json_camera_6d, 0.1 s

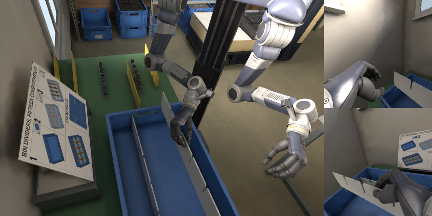R 90 133 768, 18 98 4, -86 17 -48, 0, tips 16 40 125, 21 57 125, 5 53 125, -12 50 121, -27 51 110. L 341 185 636, -71 65 26, -6 -43 90, 25, tips 15 -27 124, 21 -67 125, 4 -67 125, -12 -67 122, -28 -70 109. Base. Camera 905, 11 -65 -76
{"right": {"position": [0.090, 0.133, 0.768], "rotation": [0.475, -0.052, -0.878, -0.862, 0.174, -0.477], "gripper": 0.000, "thumb": [0.016, 0.040, 0.125], "index": [0.021, 0.057, 0.125], "middle": [0.005, 0.053, 0.125], "ring": [-0.012, 0.050, 0.121], "little": [-0.027, 0.051, 0.110]}, "left": {"position": [0.341, 0.185, 0.636], "rotation": [-0.698, -0.629, -0.342, -0.059, -0.426, 0.903], "gripper": 0.025, "thumb": [0.015, -0.027, 0.124], "index": [0.021, -0.067, 0.125], "middle": [0.004, -0.067, 0.125], "ring": [-0.012, -0.067, 0.122], "little": [-0.028, -0.070, 0.109]}, "base": [0.000, 0.000, 0.000]}

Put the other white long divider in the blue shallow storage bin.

{"right": {"position": [0.089, 0.142, 0.778], "rotation": [0.480, -0.057, -0.876, -0.860, 0.168, -0.482], "gripper": 0.000, "thumb": [0.016, 0.054, 0.120], "index": [0.021, 0.049, 0.122], "middle": [0.005, 0.049, 0.122], "ring": [-0.012, 0.049, 0.120], "little": [-0.027, 0.051, 0.110]}, "left": {"position": [0.341, 0.185, 0.636], "rotation": [-0.698, -0.629, -0.342, -0.059, -0.425, 0.903], "gripper": 0.024, "thumb": [0.015, -0.027, 0.125], "index": [0.021, -0.067, 0.125], "middle": [0.004, -0.067, 0.125], "ring": [-0.012, -0.067, 0.122], "little": [-0.028, -0.070, 0.109]}, "base": [0.000, 0.000, 0.001]}
